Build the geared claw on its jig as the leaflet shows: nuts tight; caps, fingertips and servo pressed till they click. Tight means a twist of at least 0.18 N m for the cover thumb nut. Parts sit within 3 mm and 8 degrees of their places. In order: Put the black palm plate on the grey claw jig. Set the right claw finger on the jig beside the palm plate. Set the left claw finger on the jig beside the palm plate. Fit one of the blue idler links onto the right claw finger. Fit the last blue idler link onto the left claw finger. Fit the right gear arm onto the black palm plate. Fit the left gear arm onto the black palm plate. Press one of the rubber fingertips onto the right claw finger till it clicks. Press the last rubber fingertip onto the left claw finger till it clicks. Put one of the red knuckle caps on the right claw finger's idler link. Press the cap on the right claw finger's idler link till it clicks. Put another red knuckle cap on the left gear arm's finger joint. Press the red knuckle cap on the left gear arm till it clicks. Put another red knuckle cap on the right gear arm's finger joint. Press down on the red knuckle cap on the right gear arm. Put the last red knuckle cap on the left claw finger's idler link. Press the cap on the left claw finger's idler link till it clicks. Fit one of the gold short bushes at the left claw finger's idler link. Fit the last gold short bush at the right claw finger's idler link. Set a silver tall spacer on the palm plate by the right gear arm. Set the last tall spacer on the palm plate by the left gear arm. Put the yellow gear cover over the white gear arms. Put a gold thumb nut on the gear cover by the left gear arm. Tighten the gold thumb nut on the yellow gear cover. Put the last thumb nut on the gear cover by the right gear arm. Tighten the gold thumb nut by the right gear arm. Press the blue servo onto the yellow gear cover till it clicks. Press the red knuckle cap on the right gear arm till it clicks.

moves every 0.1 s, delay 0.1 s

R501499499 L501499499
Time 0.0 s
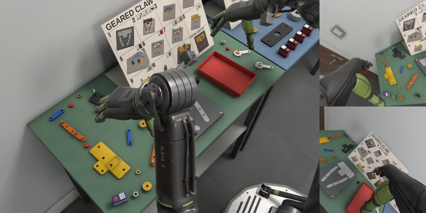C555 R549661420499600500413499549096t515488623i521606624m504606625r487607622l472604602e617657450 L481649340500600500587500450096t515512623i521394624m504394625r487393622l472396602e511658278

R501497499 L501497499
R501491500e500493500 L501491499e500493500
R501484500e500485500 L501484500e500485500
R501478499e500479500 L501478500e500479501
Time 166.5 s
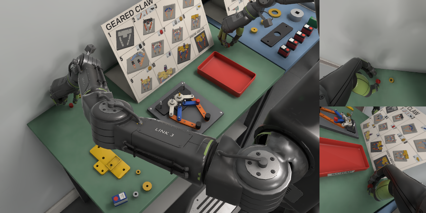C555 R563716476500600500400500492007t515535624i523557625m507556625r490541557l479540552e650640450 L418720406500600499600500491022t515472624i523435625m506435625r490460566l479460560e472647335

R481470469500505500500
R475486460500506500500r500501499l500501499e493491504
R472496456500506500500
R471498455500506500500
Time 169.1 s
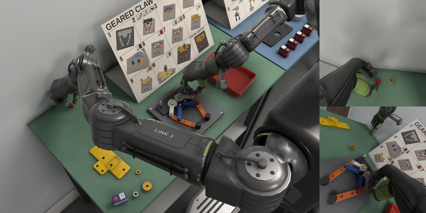C555 R524715413500600502403499525006t515535624i523557625m506556625r490542556l478542551e606650454 L418720406500600500600500491022t515472624i523435625m506435625r490460566l479460560e472647335

R501500500
R501502500
R501503499
R500502499t500509497m500497499r500501499
R500502499
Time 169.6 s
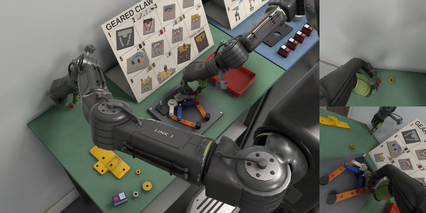C555 R524716413500600502403500525006t515535624i523557625m506556625r490542556l478542551e606651454 L418720406500600500600500491022t515472624i523435625m506435625r490460566l479460560e472647335

R501502499
R501502499
R501503499
R501504499
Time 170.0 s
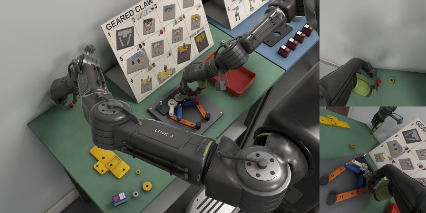C555 R524717413500600502403499525006t514536624i523557625m506556625r490543556l478542551e606651454 L418720406500600500600500491022t515472624i523435625m506435625r490460566l479460560e472647335

hold
R502503498
hold
Rt503507498i499494498m500496498
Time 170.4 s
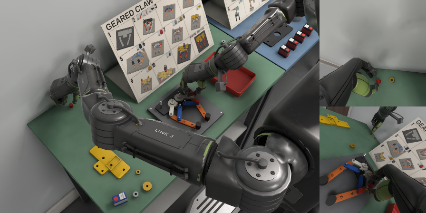C555 R524717413500600502403499525006t513536624i523557625m506556626r490543556l478542551e606652454 L418720406500600500600500491022t515472624i523435625m506435625r490460566l479460560e472647335

hold
hold
R502499499
R502497499
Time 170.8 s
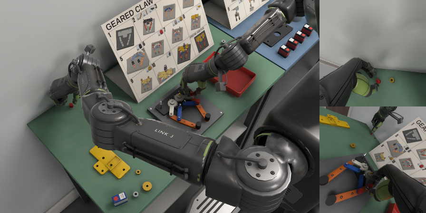C555 R524717413500600502403499525006t513536624i524557625m506556625r490543556l478542551e606651454 L418720406500600500600500491022t515472624i523435625m506435625r490460566l479460560e472647335

R501497499
hold
hold
hold
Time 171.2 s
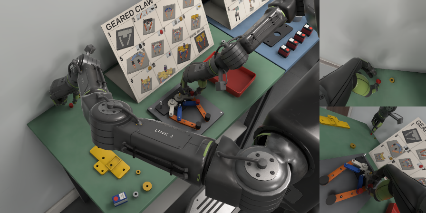C555 R524717413500600502403499525006t515535624i524557625m506556625r490543556l478542551e606651454 L418720406500600500600500491022t515472624i523435625m506435625r490460566l479460560e472647335

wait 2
R500499499
hold
R501499499
hold
R501499499
hold
R501499499500500497500
R501499499500500494500
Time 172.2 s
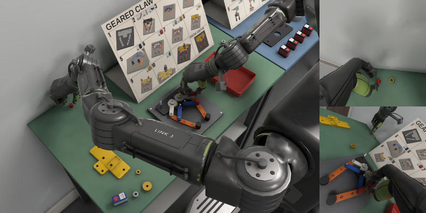C555 R524717413500600502403499525006t515535624i524557625m506556625r490543556l478542551e606651454 L418720406500600500600500491022t515472624i523435625m506435625r490460566l479460560e472647335

R500499499500500495500
hold
R501501500
R501502500
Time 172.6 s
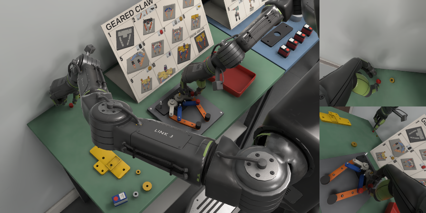C555 R524717413506600502403506525006t515535624i524557625m506556625r490543556l478542551e603650454 L418720406500600500600500491022t515472624i523435625m506435625r490460566l479460560e472647335

R501502499
R501502499
R501502499
R501501499
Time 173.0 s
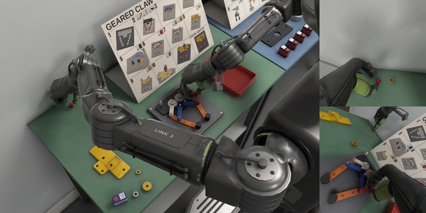C555 R524718413506600502403506525006t515535624i524557625m506555625r490543556l478542551e603651453 L418720406500600500600500491022t515472624i523435625m506435625r490460566l479460560e472647335

hold
R501501500
Rm500498500
hold
